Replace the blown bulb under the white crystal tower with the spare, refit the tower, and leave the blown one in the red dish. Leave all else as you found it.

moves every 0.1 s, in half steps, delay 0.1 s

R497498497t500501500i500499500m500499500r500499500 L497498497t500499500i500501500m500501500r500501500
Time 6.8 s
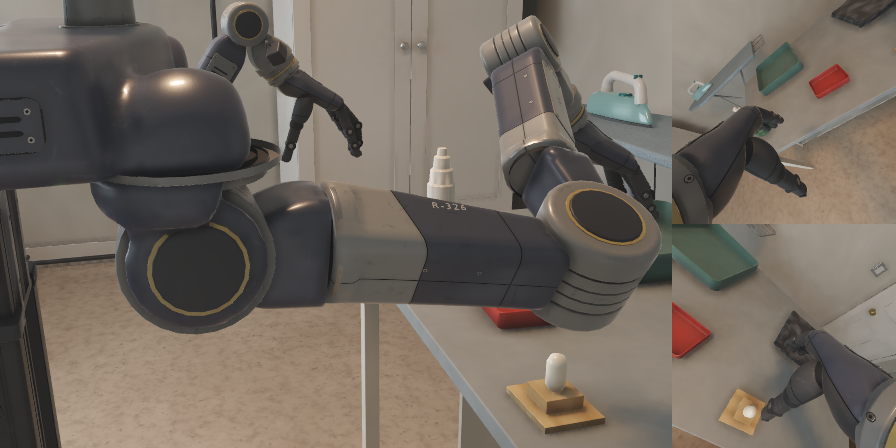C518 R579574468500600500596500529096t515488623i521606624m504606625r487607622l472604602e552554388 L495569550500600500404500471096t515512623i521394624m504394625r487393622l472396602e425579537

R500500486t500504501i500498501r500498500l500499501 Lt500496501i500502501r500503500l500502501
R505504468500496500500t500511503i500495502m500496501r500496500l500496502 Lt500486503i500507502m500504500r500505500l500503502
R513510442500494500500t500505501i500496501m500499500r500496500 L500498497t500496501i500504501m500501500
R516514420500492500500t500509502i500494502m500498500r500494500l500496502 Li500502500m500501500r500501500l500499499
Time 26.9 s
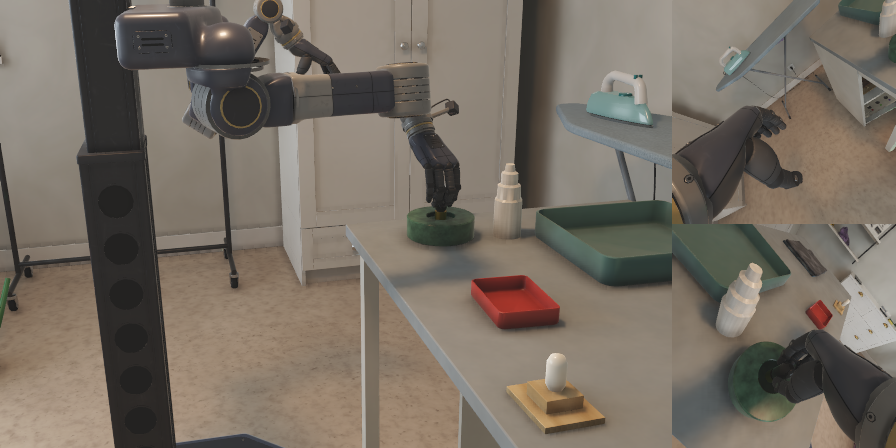C518 R553610621500600500549500413019t515531623i521564625m504565625r488560622l472563609e529547570 L486568716500600500403499477073t515497624i521409625m504409625r488408622l472407608e416579708

R500496498500476500500
R498496498502442500500
R498498498502410500500e521474436
R497498496500396500500t499510497i499494499m500496499r500499500l500499500
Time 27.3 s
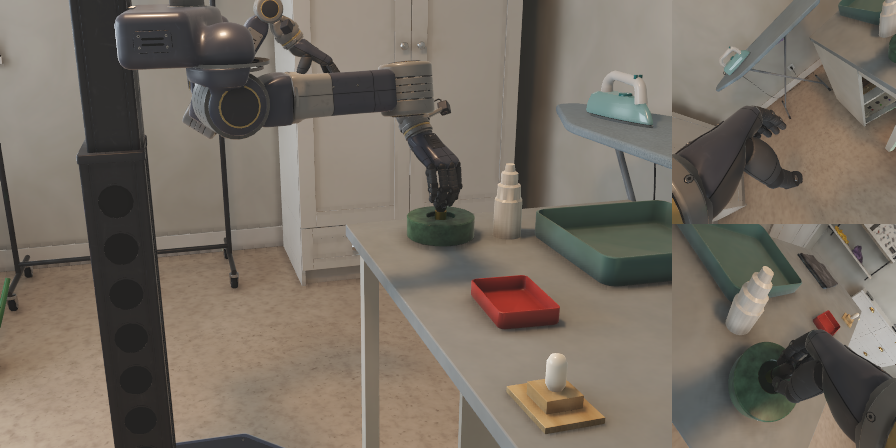C518 R553610622500600500568500426018t516531624i521564625m504564625r488560622l472563609e530545565 L486568716499600500403499477073t515497624i521409625m504409625r488408622l472407608e417579708

R495498497500392500500t497511497m500495499e516470408
R495498495500392500500t495513496i499495499
R495498493500392500500i500494498m501495498e504480396
R497498492500392500500t493512496e497484399
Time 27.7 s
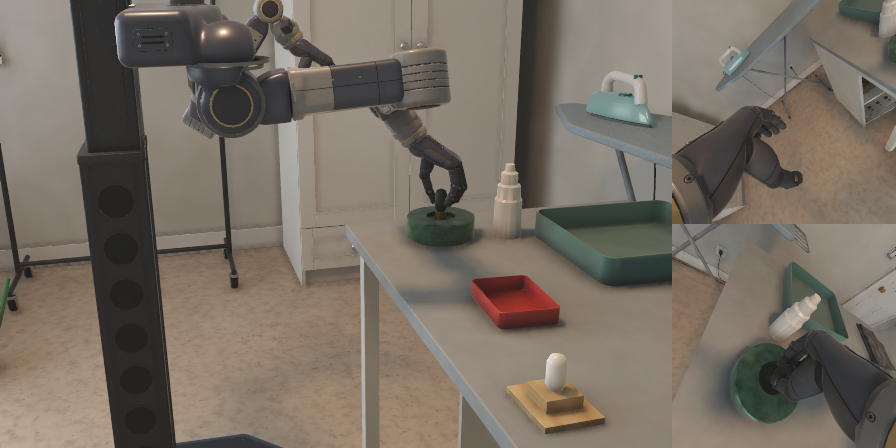C518 R553610622500600500600500498015t520533624i521561625m503564625r488559622l472562609e534539546 L486568716499600500403499477073t515497624i521409625m504409625r488408622l472407608e416579708

R499498492500394500500m501494498e491490404
R501498492502410500500i500495499e489486427
R503498491502426502500e491490453
R503498493500434502500e493502465
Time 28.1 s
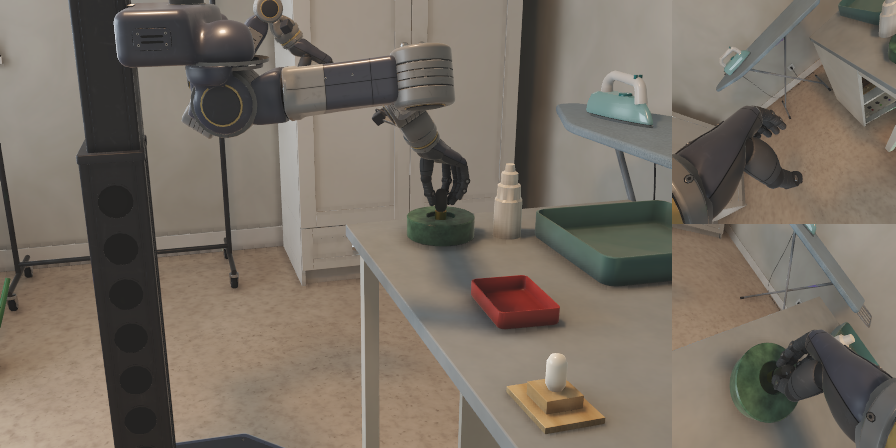C518 R551609622500600500573500568015t517533624i521561624m504565625r488559622l472562609e533536528 L486568716500600500403499477073t515497624i521409625m504409625r488408622l472407608e416579707

R505498493502438500500
R507498493502440500500
R507498495500440500500
R508498497500436500500t495512496i499496498m500492497e500588500
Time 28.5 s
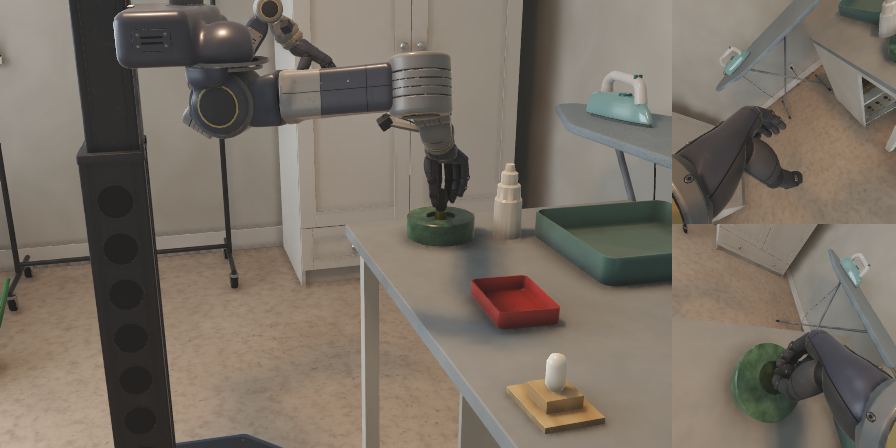C518 R551609621500600500533500595015t517533624i522560625m504565625r488559622l472562609e532540521 L486568716500600500403500477073t515497624i521409625m504409625r488408622l472407608e416579708

R508496497502428500500e496614515
R508496497502420502500e497602543
R508498497500412502500e505556572
R506498499500400500500t494512496e513510595
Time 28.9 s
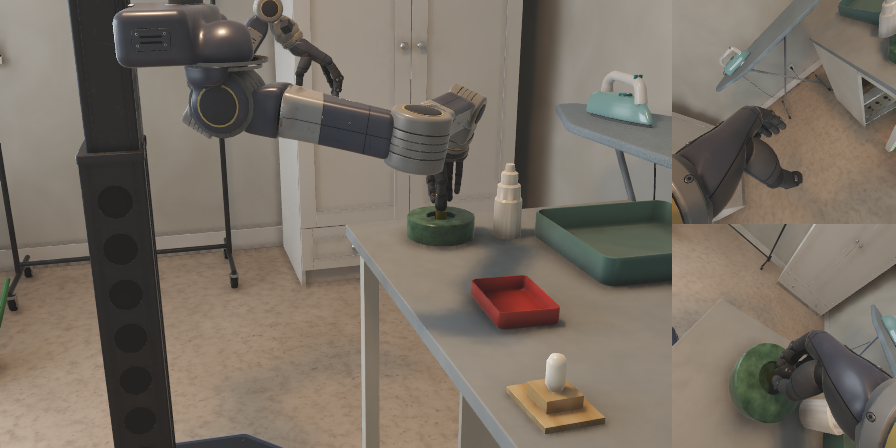C518 R551609620500600500479500598015t517532624i521561624m504565625r488559622l472562609e531560524 L486568716500600500403499477073t515497624i521409625m504409625r488408622l472407608e416579707

R506498501502420500500t497505499i500498500m500497499
R505498503502462502500t500499500i500501500m500500501
Rt500498500i500502500m500502500r500502500l500502500
R502498502500498500500t499497500i500503500m500503500r500504500l500504500
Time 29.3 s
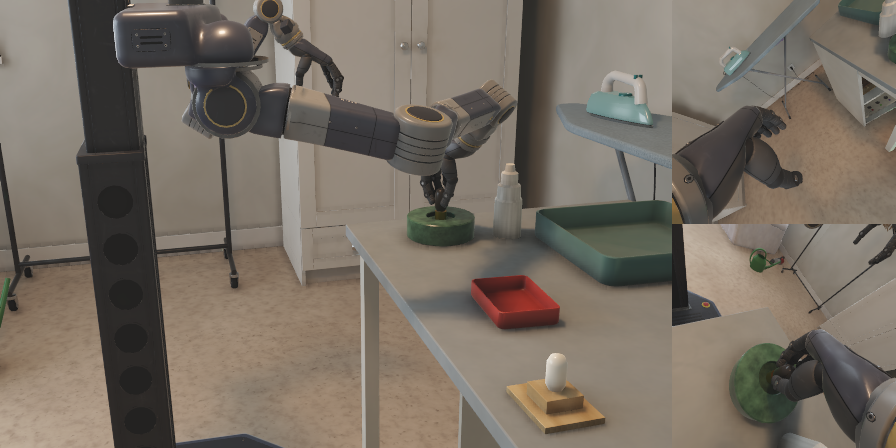C518 R552609620500600500432500573016t518532624i521561625m504565625r488559622l472562609e533561538 L486568716500600500403499477073t515497624i521409625m504409625r488408622l472407608e417579707

Rt498497500i500503500m500504500r500504500l500504500
Rm500502500r500503500l500503500
hold
R498498498i500499500
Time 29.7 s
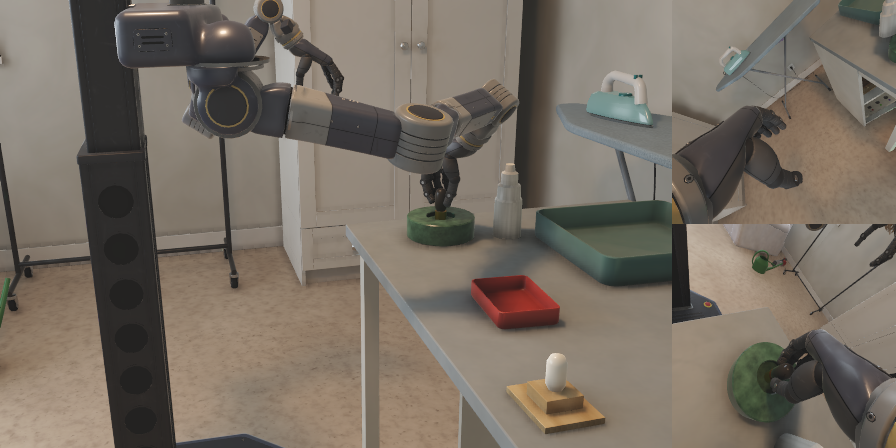C518 R552609620500600500431500572024t517528624i521565625m504569626r488563622l472566609e533561539 L487568716499600500403499477073t515497624i521409625m504409625r488408622l472407608e416579707

R498498498500512500500
R496500499500552500500e496506450
R496500499500588500500
R495498497500596500500
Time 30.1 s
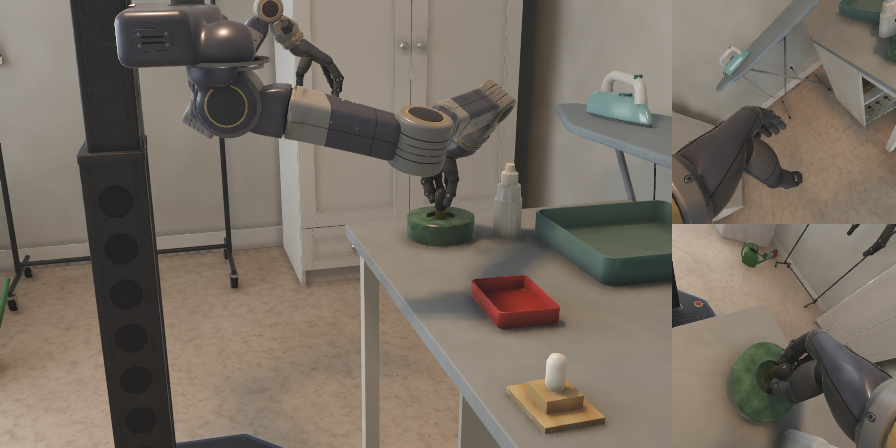C518 R552609621500600499444501583024t517527624i521565625m504568625r488564622l472566609e532562534 L487568716499600500403499477073t515497624i521409625m504409625r488408622l472407608e416579707

R496498499502590500500e491484439
R498498502502584500500
R498498500502580502500
R498498500502576502500r500501500l500501500e501480494
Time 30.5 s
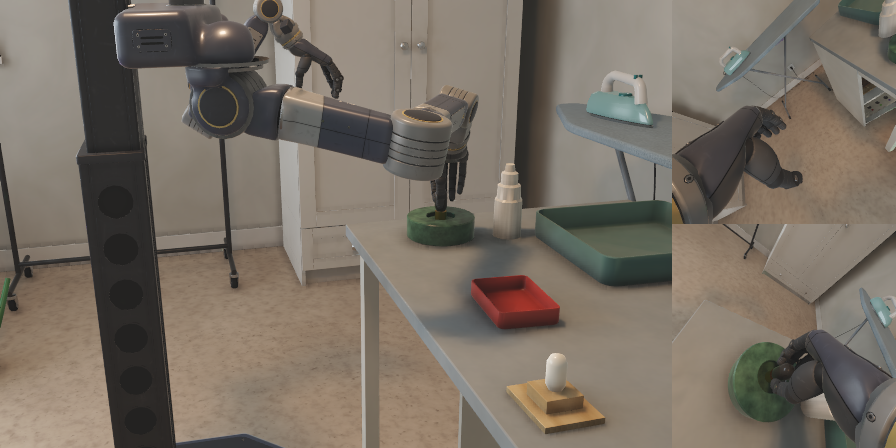C518 R552609621500600499509501600024t517527624i521565625m504568625r488564622l472566609e531559520 L486568716500600500403499477073t515497624i521409625m504409625r488408622l472407608e416579707

R498500498500576500500t499499500i500502500r500505500l500505500
R498500498498580500500i500503500
R500498500500584500500t499498500
R500498502500594500500t499499500
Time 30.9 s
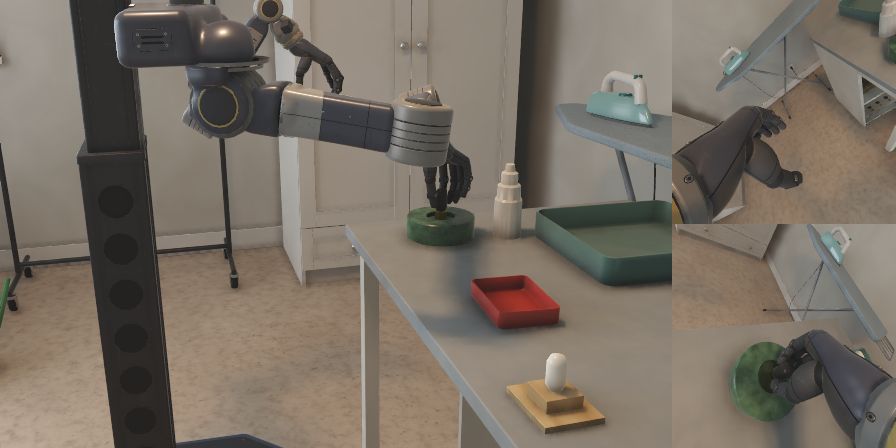C518 R552609621500600499557501582025t517527624i521565625m504568625r488566622l472569609e531555522 L486568716499600500403499477073t515497624i521409625m504409625r488408622l472407608e416579707

R500500500500604500500t499499500e513502587
R502500500500610498500
R502498500498610498500i500501501e501508611
R500498498498610500500
